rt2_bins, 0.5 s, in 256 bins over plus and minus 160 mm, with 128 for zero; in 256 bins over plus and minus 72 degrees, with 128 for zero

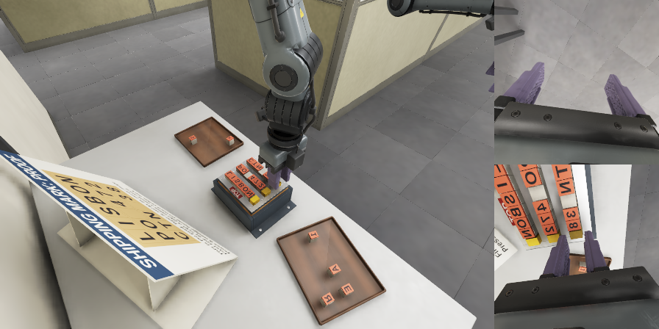R 136 -568 106, 0 0 -100, 35 94 0, 26. L 532 -57 217, 0 0 -100, 0 100 0, 94. Camera 257 -915 561, -34 57 -74, 87 50 -2

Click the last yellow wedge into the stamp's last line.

0 74 138 202 129 128 128 64 128 128 128 128 128 128 0
